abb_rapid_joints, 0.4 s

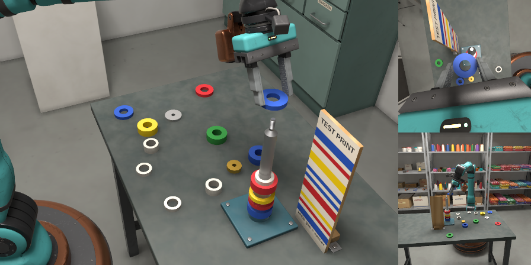R joints 25 -1 91 -24 80 -111, 589 -352 318, -2 -44 -90, -100 4 0, 54. Camera 119 -851 812, 39 64 -66, 85 -52 1
MoveAbsJ [25.5,-0.6,90.5,-24.4,80.0,-110.9], vmax, fine, tool0;
g_MoveTo 53.8;

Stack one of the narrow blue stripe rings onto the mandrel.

MoveAbsJ [29.5,-1.4,91.7,-23.8,77.3,-116.7], vmax, fine, tool0;
g_MoveTo 44.8;
